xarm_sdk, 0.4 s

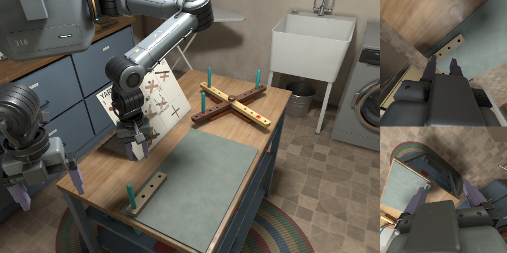R 660 -10 332, 0 0 -100, 0 -100 0, 94. L 432 194 174, -1 0 -100, 15 99 0, 36. Base. Camera 1119 132 789, -75 26 -61, 35 94 -3
right.set_servo_cartesian([659.7, -10.1, 332.2, 180.0, 0.0, 0.0])
right.set_gripper_position(850)
left.set_servo_cartesian([432.3, 194.1, 174.1, -179.8, -0.4, 171.2])
left.set_gripper_position(322)
base.move(0.0, 0.0, 0.0)

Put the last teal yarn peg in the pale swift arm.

right.set_servo_cartesian([659.6, -10.1, 332.1, 180.0, 0.0, 0.0])
left.set_servo_cartesian([502.2, 145.1, 168.0, -179.7, -0.2, 171.2])
base.move(-0.1, 0.0, 0.0)
